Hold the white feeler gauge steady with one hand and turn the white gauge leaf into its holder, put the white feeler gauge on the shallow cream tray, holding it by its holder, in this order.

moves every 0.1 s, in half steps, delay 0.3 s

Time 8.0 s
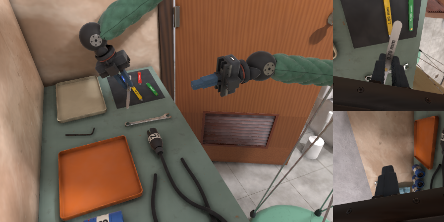C539 R515595393406507467504599511000e688613436 L463625440545589508589454504013e540516478

L534464448506500462500e428484476
L534464448506500462500e416468472
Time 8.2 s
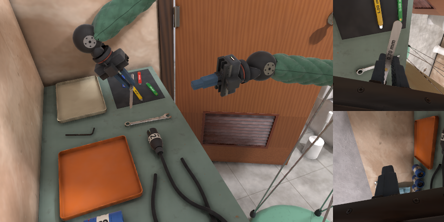C539 R515595393406507467504599511000e688613436 L466621436557582509582443503013e534515476

R501496498 L533464449506500462500e411458469
R493498492 L533466449506502462500e416466465
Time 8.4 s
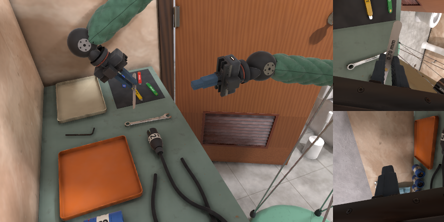C539 R515595393406507467504599511000e688614436 L470618431567573511574432502013e528513474

R484498485 L531468448506502462500e415472460
R474498475 L532470447506500462500e416476455
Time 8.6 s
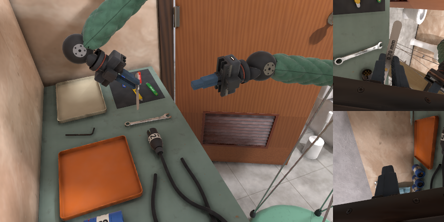C539 R515595393406507467504599511000e688614436 L474613424578561513561421500013e519508471

R464500471 L532470447506500462500e413472450
R458500469e447502488 L531470445505500464500e419480448
